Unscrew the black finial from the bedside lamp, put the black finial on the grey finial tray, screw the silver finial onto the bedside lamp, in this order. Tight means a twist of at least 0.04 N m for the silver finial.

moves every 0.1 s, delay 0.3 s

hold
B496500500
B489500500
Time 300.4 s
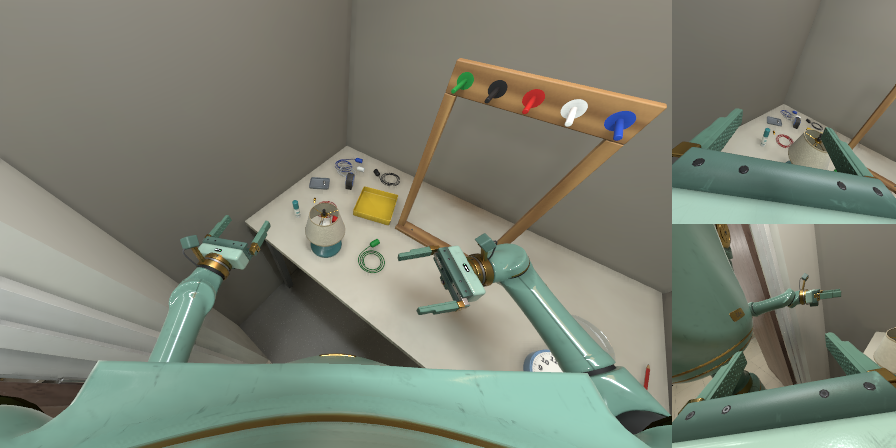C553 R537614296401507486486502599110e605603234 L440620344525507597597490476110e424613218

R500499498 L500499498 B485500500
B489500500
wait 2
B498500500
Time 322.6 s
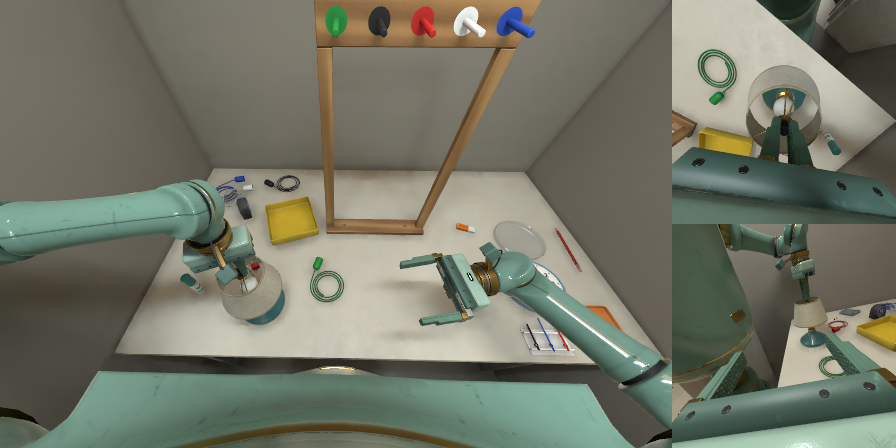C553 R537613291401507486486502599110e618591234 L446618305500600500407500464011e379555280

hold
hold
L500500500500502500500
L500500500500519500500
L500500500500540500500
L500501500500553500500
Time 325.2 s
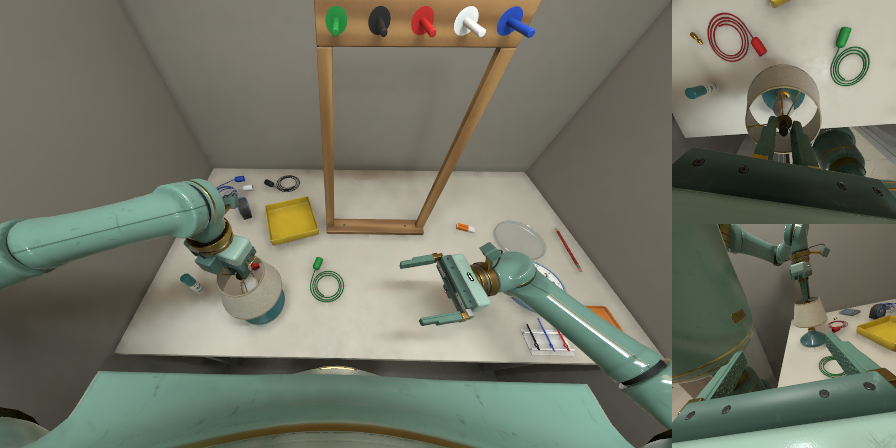C553 R537613291401507486486502599110e618591234 L446618306500600500591500459020e379564277

L500500500500515499500
L500499500500503499500
L500500499500500500494
hold
L500500500500500500494
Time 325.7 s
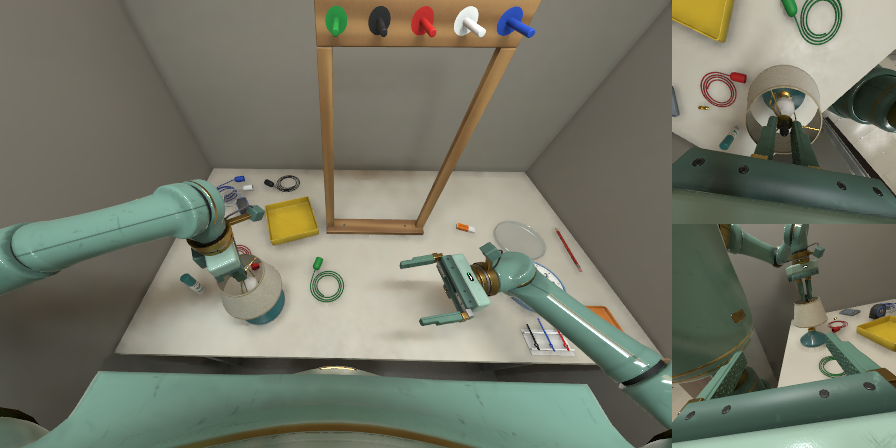C553 R537613291401507486486502599110e618591234 L446618306500600500548500412020e380566276

L500499500
L500499500500499500496
hold
L500499500500499500500
L500499500500482500500
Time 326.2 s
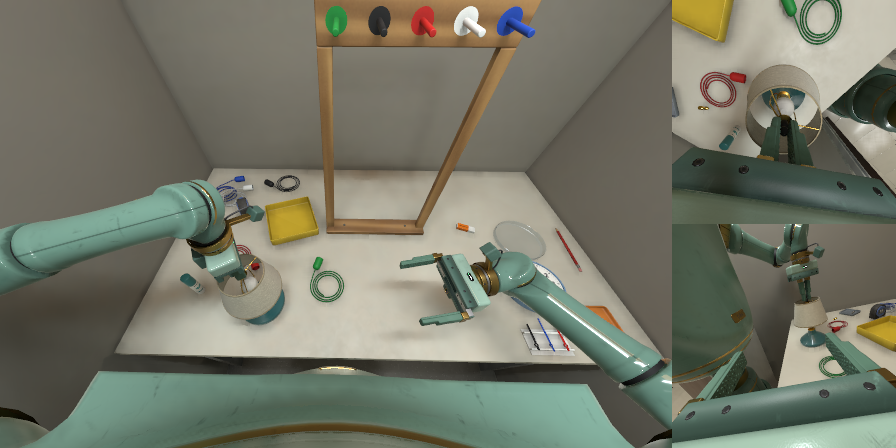C553 R537613291401507486486502599110e618591234 L446618305500600500548500412012e380566276

L500500500500459500500
L500500500500447501500
L500500500500445501500
L500500500500444501500
L500500500500444500500
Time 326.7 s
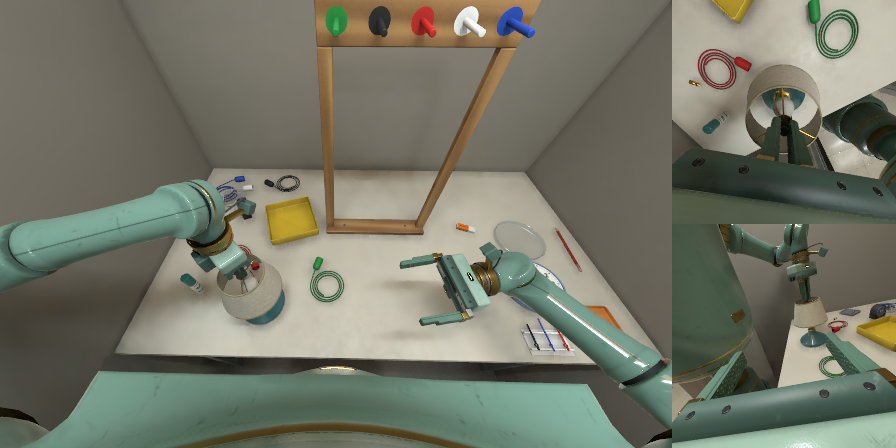C553 R537613291401507486486502599110e618591234 L446618306500600500578500437011e380565276

L500500500500444500500
L500500500500444501500
L500500500500444501500
L500500500500444500500
L500500500500444500500
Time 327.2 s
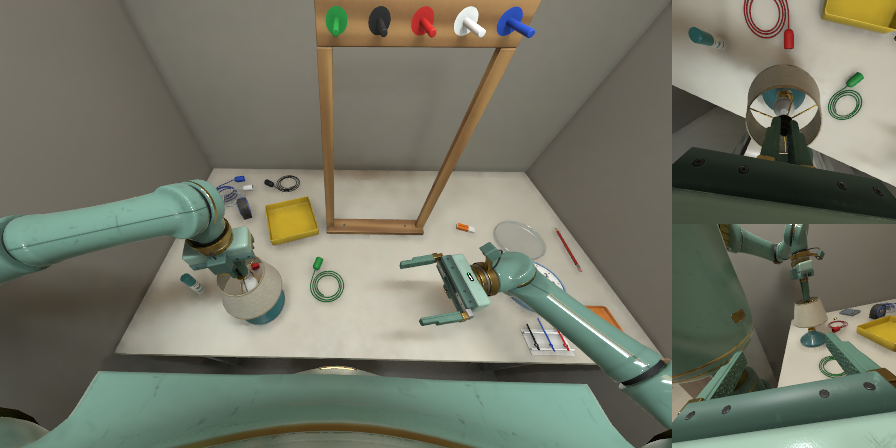C553 R537613291401507486486502599110e618591234 L446618306500600500594500535011e379562277

L500500500500444501500
L500500500500444501500
L501500500500444500500
L500500500500444500500
L500500500500443500500
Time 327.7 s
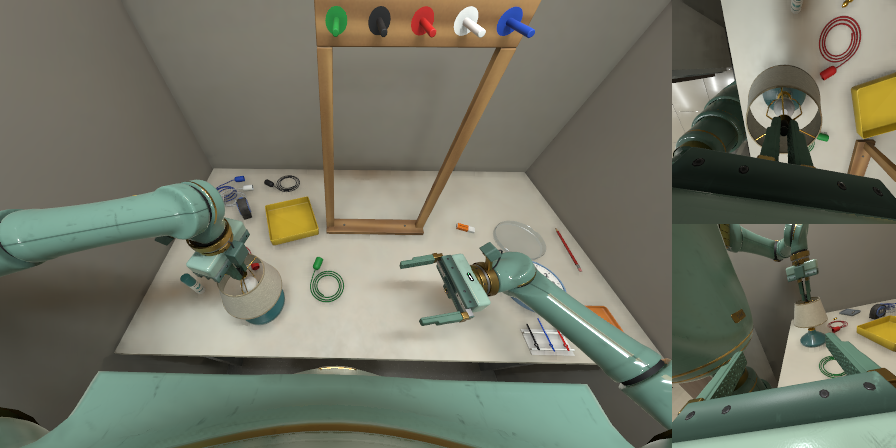C553 R537613291401507486486502599110e618591234 L446618306499600500517500598011e379559278

L500500500500443500500e501500500
L500500500500444500500
L500500500500444500500
L500500500500444501500
L500500500500444501500
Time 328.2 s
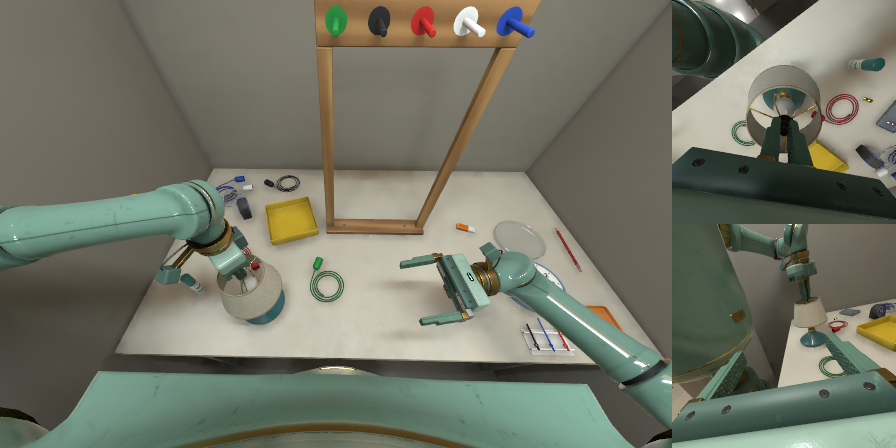C553 R537613291401507486486502599110e618591234 L446618305500600500423500564011e379557279

L500500500500446500500
L500500500500463500500
L500500500500484500500
hold
hold
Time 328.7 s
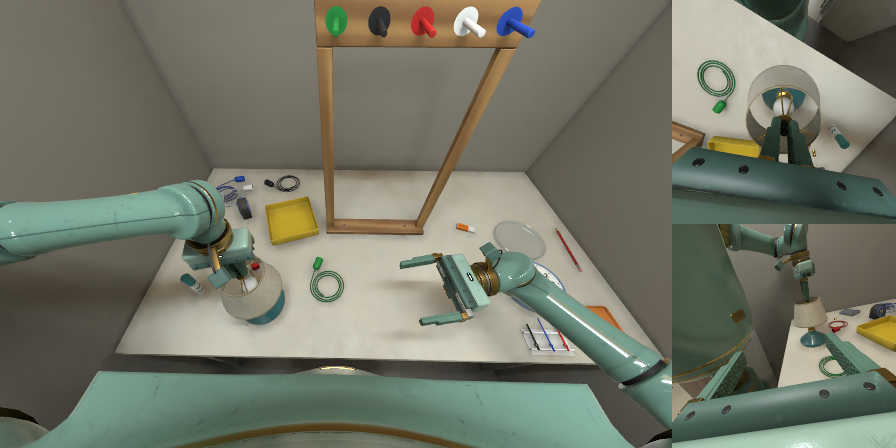C553 R537613291401507486486502599110e618591234 L446618305500600500404500471011e379555280

L500500500500501500510
L500500500500501500509
hold
L500500500
L500500500500501500500
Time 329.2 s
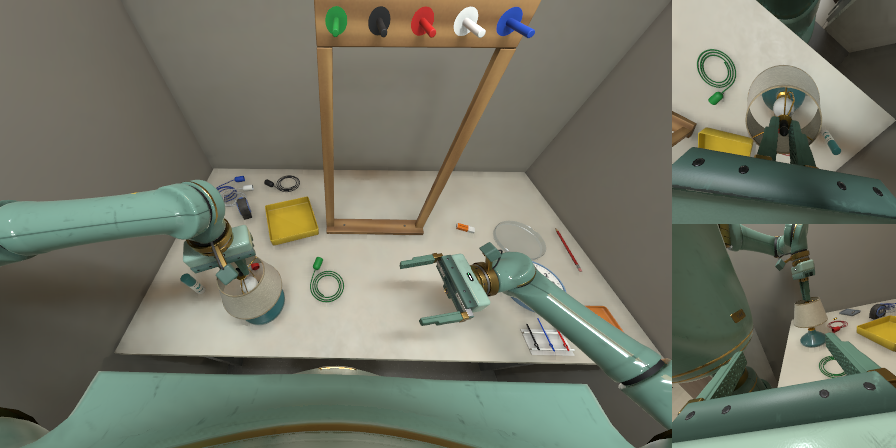C553 R537613291401507486486502599110e618591234 L446618306500600500406500465021e379555280

L500500500500518500500
L500500500500541499500
L500500499500553499500
L500499499500555500500
L500499500500556500500
L500500500500557500500
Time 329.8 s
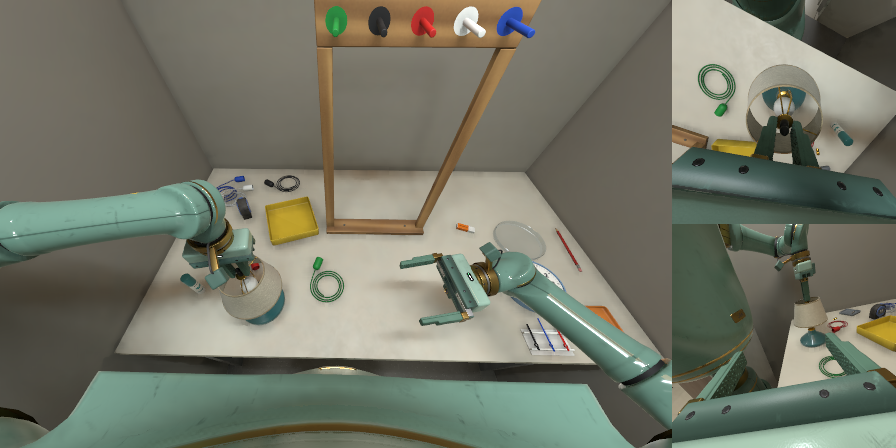C553 R537613291401507486486502599110e618591234 L446618306500600500400500493020e379556280

L500500500500556499500
L500499500500556499500
L500500499500556500500
L500500499501556500500
L500500500501556499500
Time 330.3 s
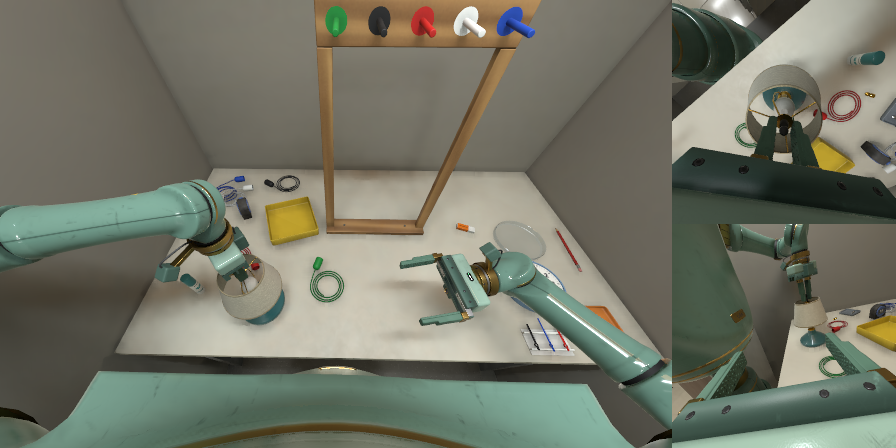C553 R537613291401507486486502599110e618591234 L446618306500600500443500582020e379558279

L500499500500556499500
L500499500500556500500
L500500500500556500500
L500500499500556500500
L500500499500556499500
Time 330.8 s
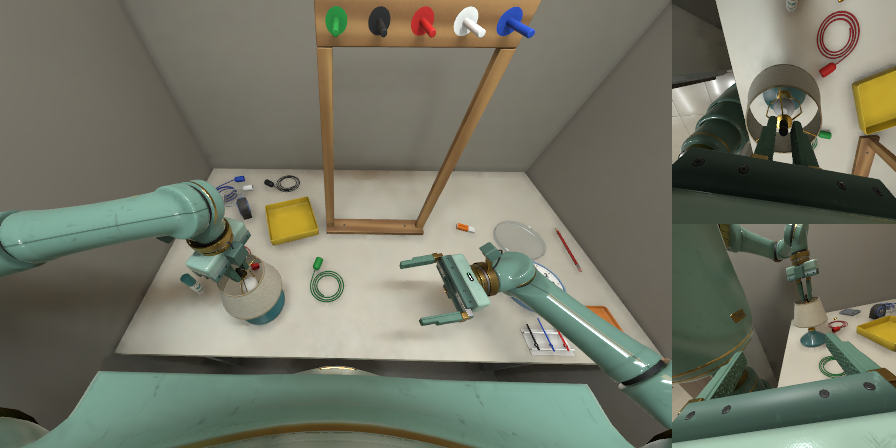C553 R537613291401507486486502599110e618591234 L446618306500600500542500591020e379560278

L500499500501556499500e500508496
L500500500501556499500
L500500500500556500500
L500499500500556500500
L500500500500556499500
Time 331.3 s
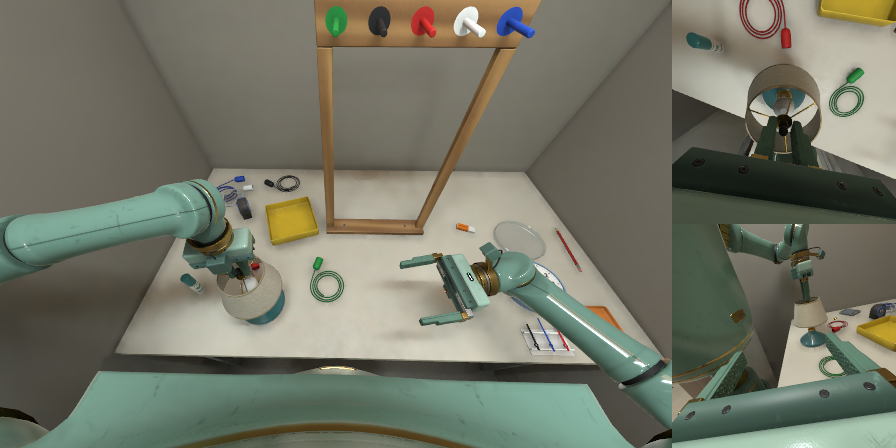C553 R537613291401507486486502599110e618591234 L446618306500600500600500510020e379563277

L500500499500554499500
L500500500500537500500
L500499500500516500500
hold
L500500499500500500494
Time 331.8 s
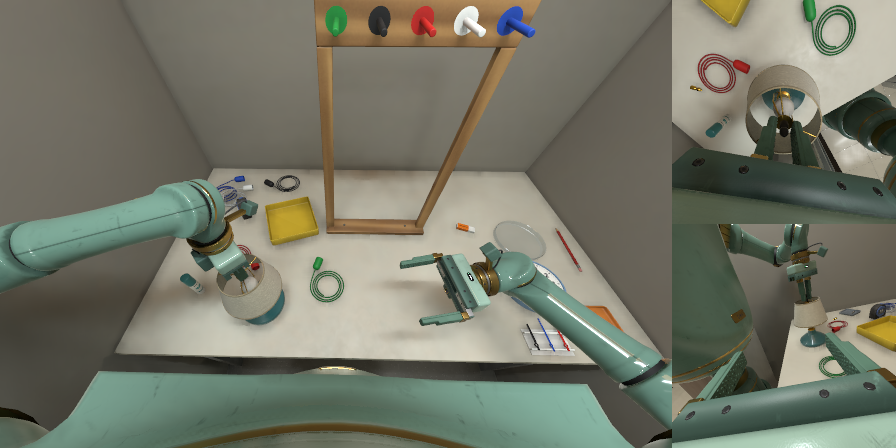C553 R537613291401507486486502599110e618591234 L446618306500600500560500420020e380565276

hold
L500500500500499500495
hold
L500499500500500500496
hold
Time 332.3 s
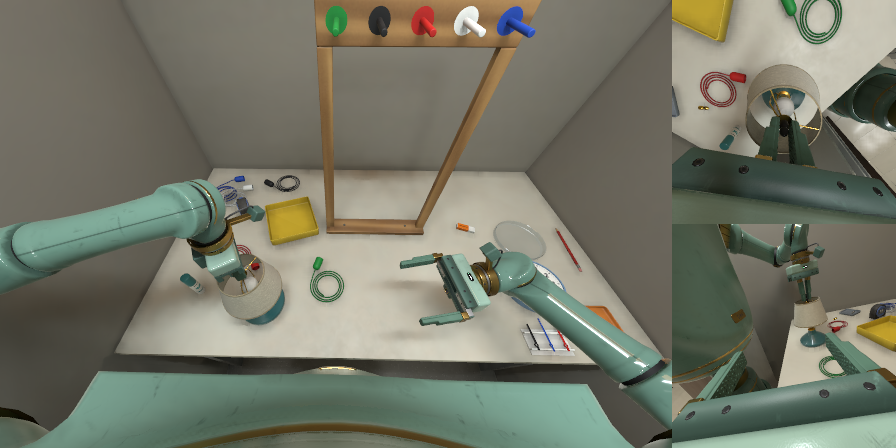C553 R537613291401507486486502599110e618591234 L446618306500600500547500412014e380566276

L500499500501498500500
L500500500501481500500
L500500500500460500500
L500500500500447500500
L500500500500444500500
L500501500500444500500
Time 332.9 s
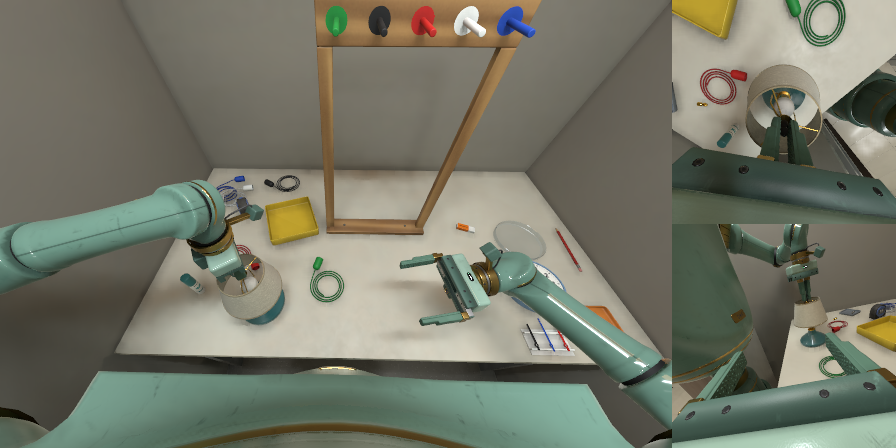C553 R537613291401507486486502599110e618591234 L446618306500600500557501418011e380565276

L500501500500444501500
L500500500499444501500
L500500500499444500500
L500500500500444500500
L500501500500444501500
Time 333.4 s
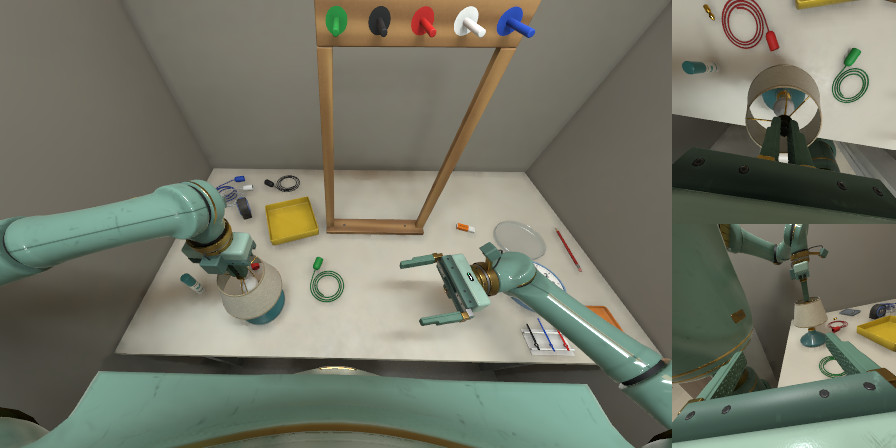C553 R537613291401507486486502599110e618591234 L446618306500600501600500505011e379562277

L500501500500444501500
L500500500500444501500
L500500500500444500500e500499500
L501500500500444500500
L501500500500444500500
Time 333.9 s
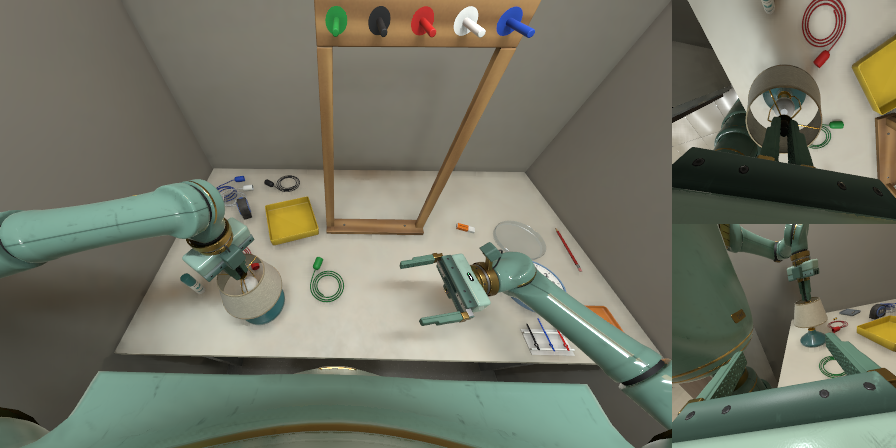C553 R537613291401507486486502599110e618591234 L446618306500600500546500589011e379560278

L500501500500444500500
L500501500500444500500
L500500500499444501500
L500501500499444501500
L500501500500444500500
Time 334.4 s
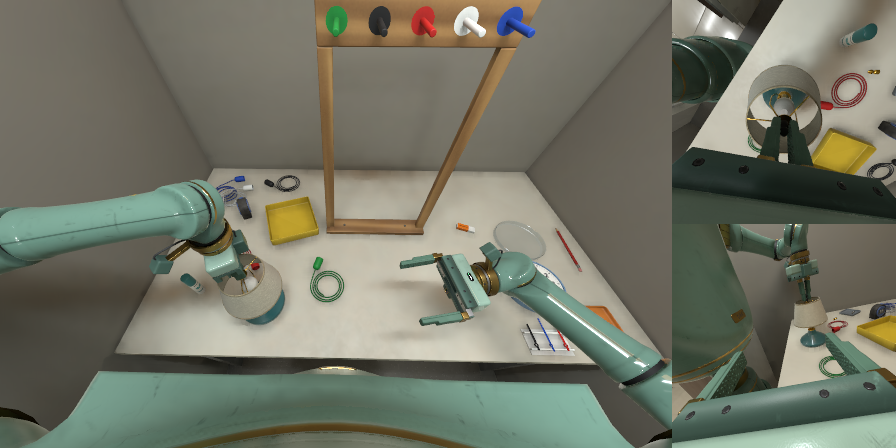C553 R537613291401507486486502599110e618591234 L446618306500600501447500585011e379558279

L500501500501444500500
L500500500500446500500
L500501500500463500500
L500501500500484500500
hold
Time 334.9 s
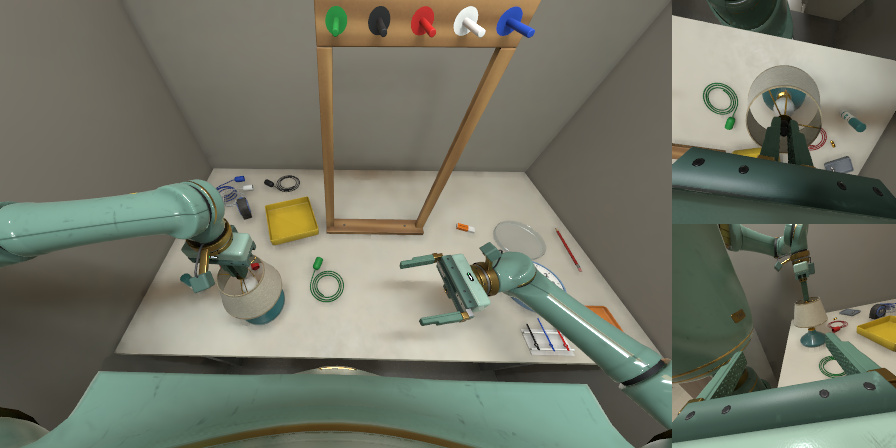C553 R537613291401507486486502599110e618591234 L446618306500600500400500497011e379556280

hold
L500500500500500500500
hold
hold
hold
L500500500500500500510
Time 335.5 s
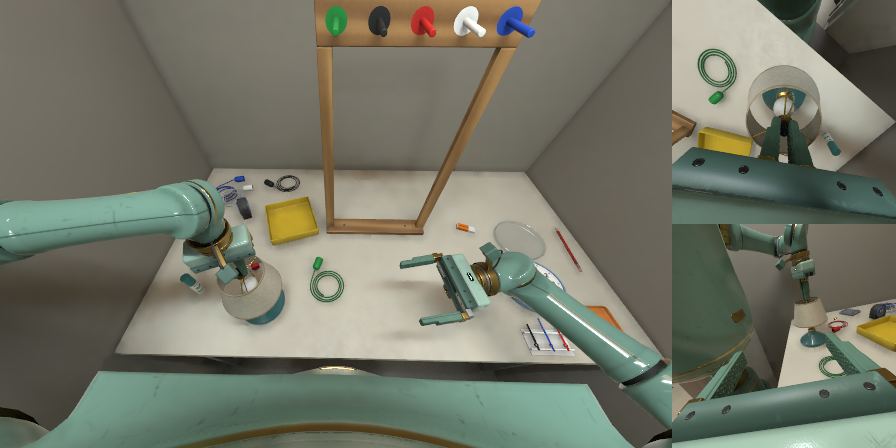C553 R537613291401507486486502599110e618591234 L446618305500600500407500463011e379555280

L500500500500500500509
hold
L500500500500516500500
L500500500500538500500
L500500500500552500500
L500500499500556500500
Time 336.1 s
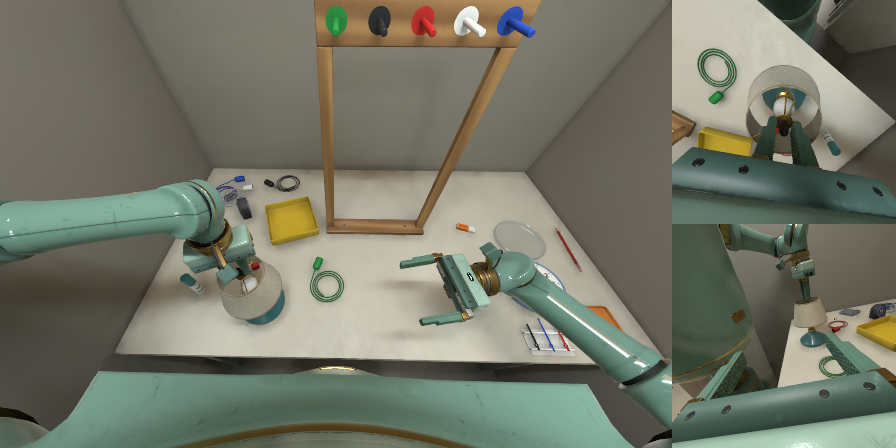C553 R537613291401507486486502599110e618591234 L446618305500600500406500466020e379555280

L500500499500556499500
L500499500500556499500
L500500500500556500500
L500500500501556500500
L500500500500556499500
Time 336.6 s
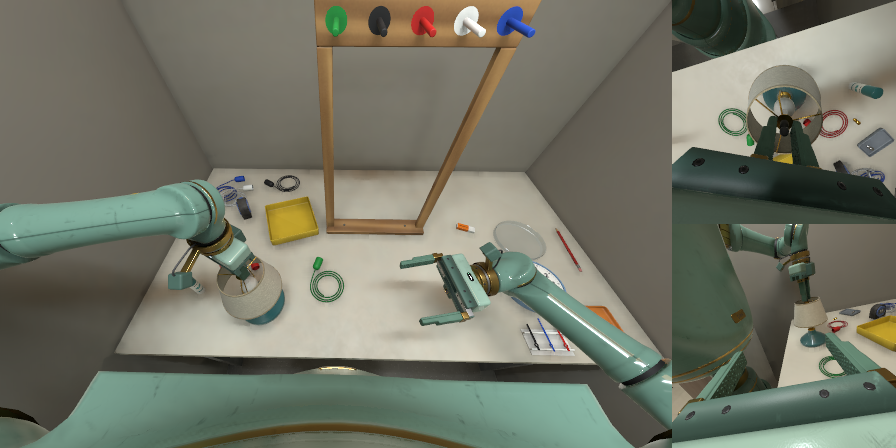C553 R537613291401507486486502599110e618591234 L446618305500600500418500557020e379557279

L500499499500556500500
L500499500500556500500
L500500500500556499500
L500500500500556499500
L500500499501556500500
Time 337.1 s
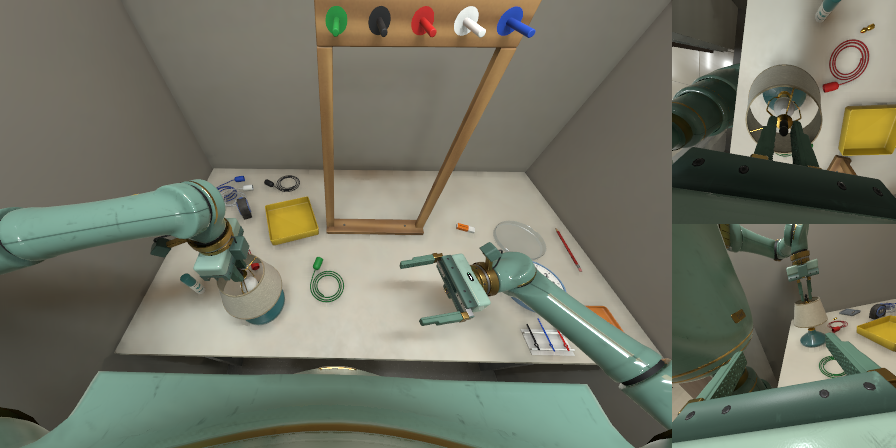C553 R537613291401507486486502599110e618591234 L446618305500600500508500600020e379559279

L500499499501556500500
L500500500500556499500
L500500500500556499500
L500500500500556500500
L500499499500556500500
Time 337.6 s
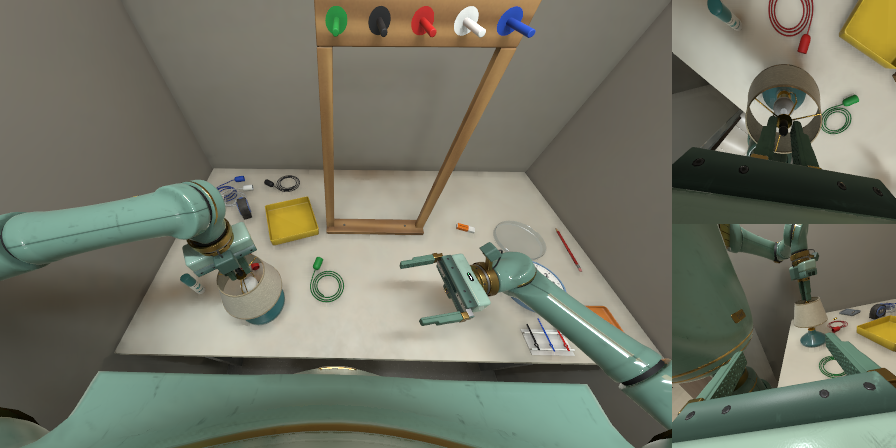C553 R537613291401507486486502599110e618591234 L446618305500600500590500543020e379561278

L500499500500556499500e501508496
L500500500500556499500
L500500500501556499500
L500500500501541500500
L500500499500519500500
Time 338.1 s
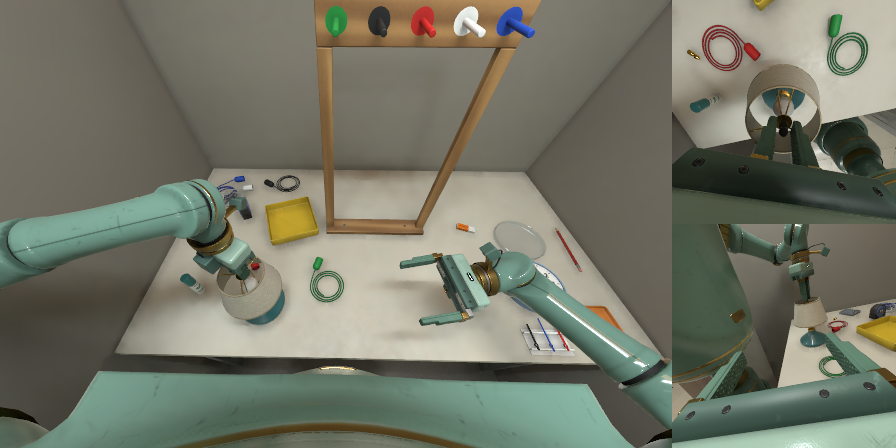C553 R537613291401507486486502599110e618591234 L446618306500600500583500444020e379564277

L500499500
L500499500500500500494
hold
L500500500500500500495
hold
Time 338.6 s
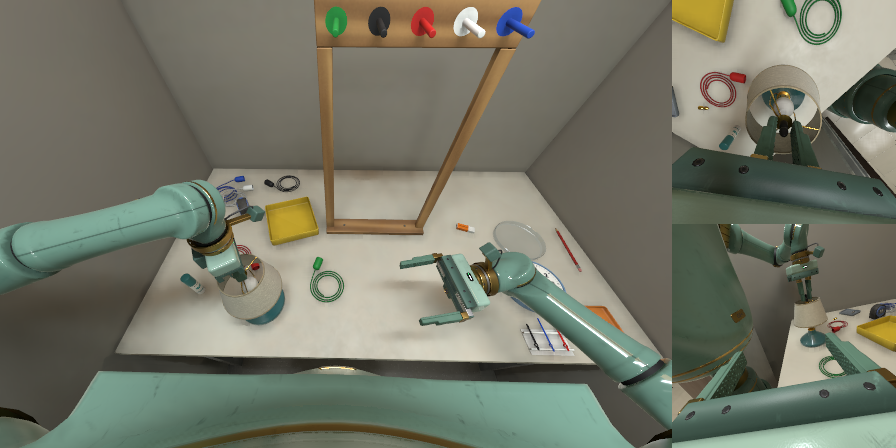C553 R537613291401507486486502599110e618591234 L446618306500600500548500412020e380566276

L500500500500500500496
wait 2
L500500500500485500500
L500500500500463500500
L500501500500449500500
L500501500500444501500
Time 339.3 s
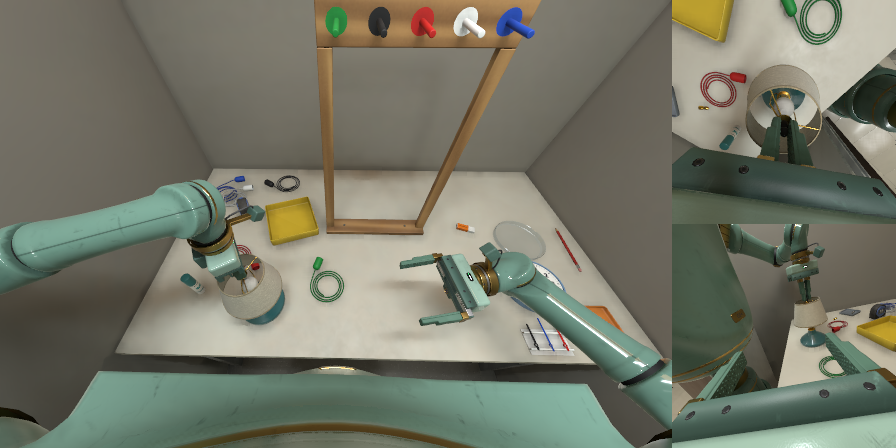C553 R537613291401507486486502599110e618591234 L446618306500600500548500412011e380566276

L500501499500444501500
L500501499500444500500
L500501499500444500500
L500501499499444500500
L500501499499444500500
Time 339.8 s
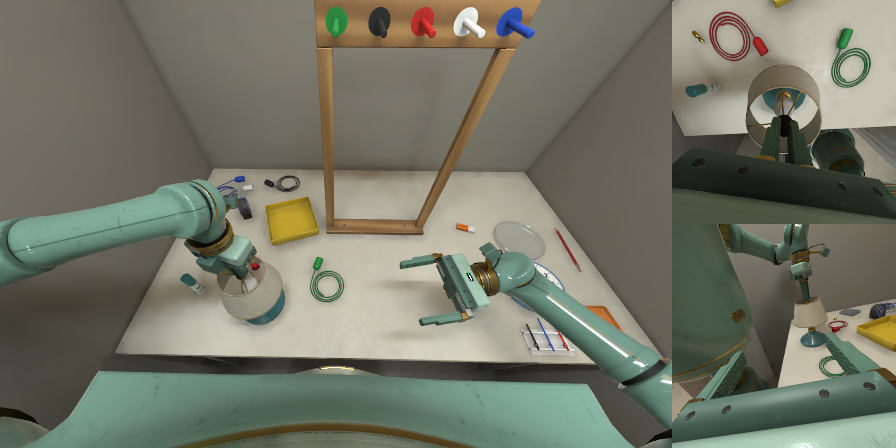C553 R537613291401507486486502599110e618591234 L446618306500600500598501480011e379563277

L500501499500444501500
L501501499500444501500
L501501500499444500500
L501501500499444500500
L501501500500444500500
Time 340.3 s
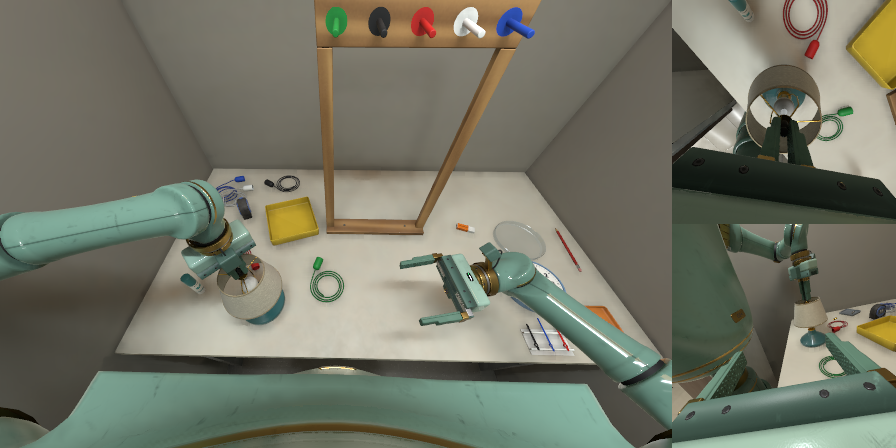C553 R537613291401507486486502599110e618591234 L446618306500600501567500574011e379560278

L501501500500444500500
L500501500500444500500
L500501500500444500500
L501501500500444500500
L501501500500443500500
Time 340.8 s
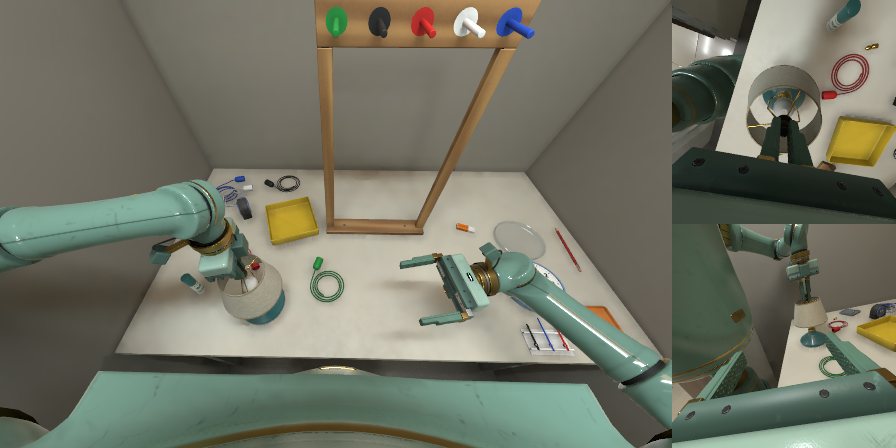C553 R537613291401507486486502599110e618591234 L446618306500600500470500595011e379558279

L500501501499444500500
L500501501499444500500
L500501500500444501500
L500501501500458501500
L500501501500481500500
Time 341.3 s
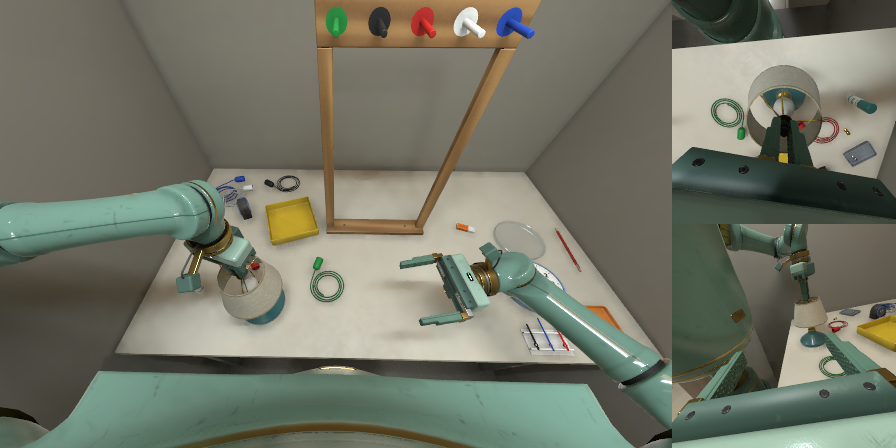C553 R537613291401507486486502599110e618591234 L446618306500600500403500523011e379555280

hold
hold
L500500500500500500500
hold
hold
